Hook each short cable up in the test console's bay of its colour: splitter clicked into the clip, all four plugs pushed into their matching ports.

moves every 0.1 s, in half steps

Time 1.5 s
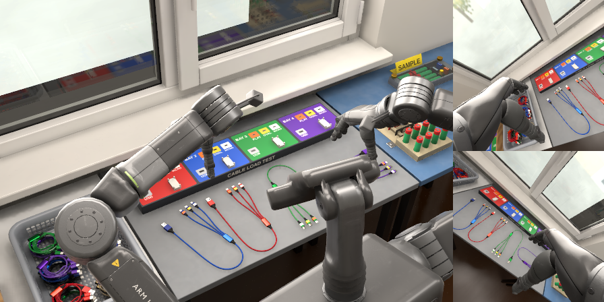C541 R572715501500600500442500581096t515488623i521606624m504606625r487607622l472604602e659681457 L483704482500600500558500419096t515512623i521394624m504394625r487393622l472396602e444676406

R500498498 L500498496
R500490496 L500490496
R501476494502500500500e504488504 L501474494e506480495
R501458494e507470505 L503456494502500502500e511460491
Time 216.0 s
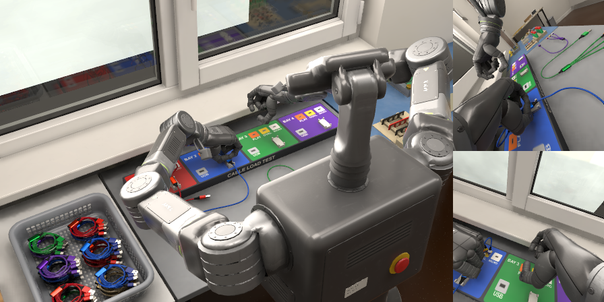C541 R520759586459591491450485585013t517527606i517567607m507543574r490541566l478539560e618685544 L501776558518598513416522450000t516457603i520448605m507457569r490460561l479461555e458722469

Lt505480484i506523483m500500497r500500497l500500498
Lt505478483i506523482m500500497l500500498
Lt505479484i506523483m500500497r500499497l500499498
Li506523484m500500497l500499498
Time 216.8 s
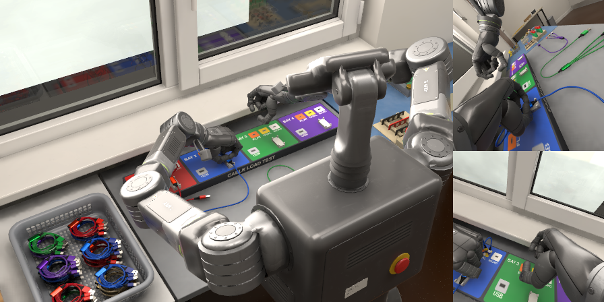C541 R521759586459591491450485585013t517527606i517567607m507543574r490541566l478539560e618685544 L501776558517598513416522450000t516457600i520446603m507456563r490459557l478459551e458722469

Li506523486
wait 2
L497536492t504484490i505520489m500501501r500500501l500500501
L500516496t502497499i502507498m500501505r500500503l500500503
L502500498t501512504i499490504m499502510r500502508l501502507
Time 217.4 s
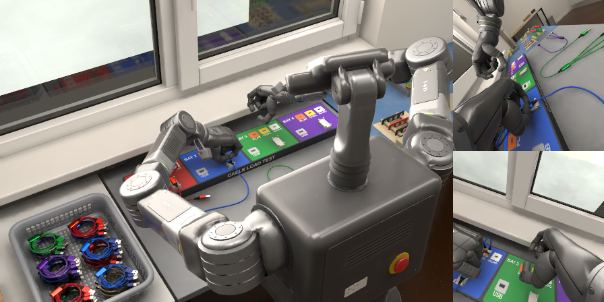C541 R520759586459591491450486585013t517527606i517567607m507543574r490541566l478539560e618685544 L501776559517598512416521450000t517457601i520447603m507456564r490458557l478458552e458721469

L504488496t500519505i499483505m499500508r500501506l501502504
L502482496t500520506i497483505m500500506l500501503
L499482494t500516505i498491502m500500503r500500502l500500502
L502486496t500503501i498498500r500500502
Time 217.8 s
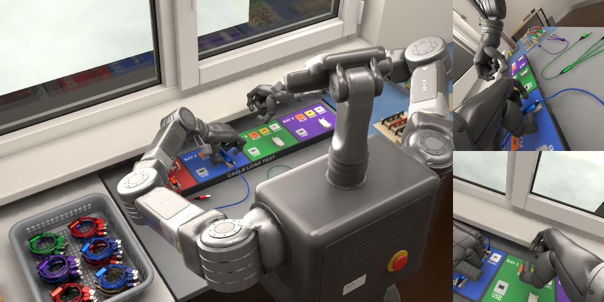C541 R520759587459591491450486585013t517527606i517567607m507543574r490541566l478539560e618685544 L501774559517598511416520450017t517475606i519431608m506456573r490459563l478460556e456720469

Lt500498500i498501500r500500502
L500498498t500496499l501500501
Li500502500r500501501
Lt500498500
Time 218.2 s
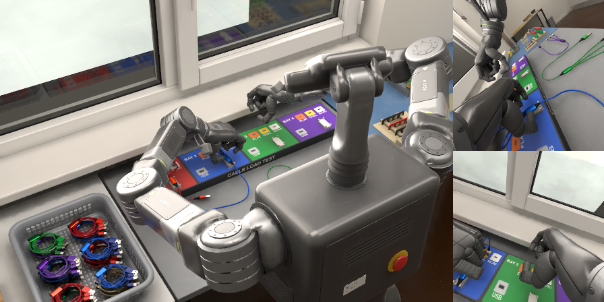C541 R520759586459591491450486585013t517527606i517567607m507543574r490541566l478539560e618685544 L502773558517598511416520450016t517475606i517432608m506457574r490459565l479460559e456720469

Lr500501501l500501501
hold
L500500498496496504500t500499500i500501500
L500504498491488511500t500499500
L502504498488484519500
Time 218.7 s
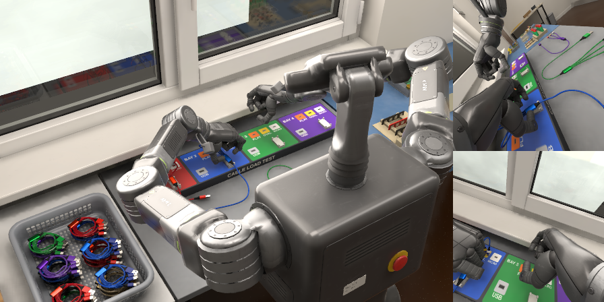C541 R520759586459591491450486585013t517527606i517567607m507543574r490541566l478539560e618685544 L501774558513599509417516446014t517473607i518433608m506457574r490460566l478461559e456719469

L502506498486482521500e504462518
L502508498488484517500
L500512498493490511500
L500512498497496506500
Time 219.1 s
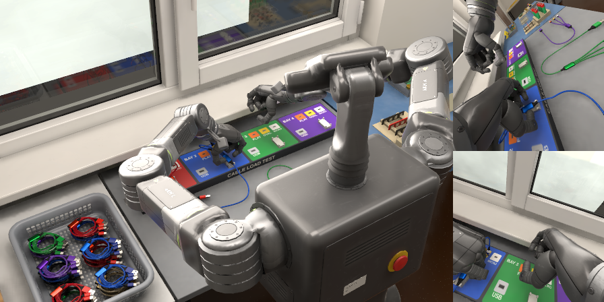C541 R520759586459591491450486585013t517527606i517567607m507543574r490541566l478539560e618685544 L501776558501600501422501437013t517473607i518433608m506457574r490460566l478461559e457713472

hold
hold
hold
Lt500496500i500506500
hold
